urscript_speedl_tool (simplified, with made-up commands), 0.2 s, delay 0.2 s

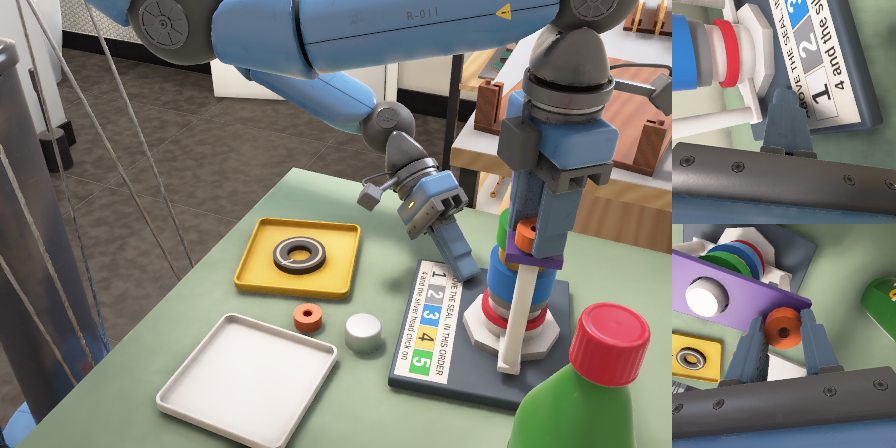R 183 360 494, 0 100 0, 28 0 -96, 33. L 163 542 657, 42 55 -72, -28 84 47, 0. Base. Camera 1418, -1 58 81, 100 1 0

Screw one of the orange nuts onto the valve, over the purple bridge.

right: speedl(in_tool([0.000, 0.000, 0.000, 0.00, 0.00, 0.00]), a=5)
right: rq_move(124)
left: speedl(in_tool([0.000, 0.000, 0.000, 0.00, 0.00, 0.00]), a=5)
left: rq_move(255)
set_base([0.000, 0.000, 0.00])
